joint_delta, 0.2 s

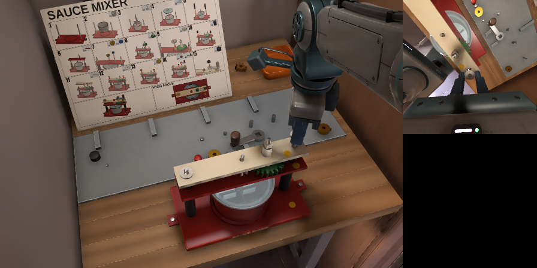R joints -4 -5 -24 119 -2 66 -69, 379 -123 1086, 0 0 -100, 78 -63 0, 23. Torso joints 488. Camera 60 196 1599, 59 -24 -77, -42 -91 -4

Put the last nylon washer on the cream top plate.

R502506498517502477496497
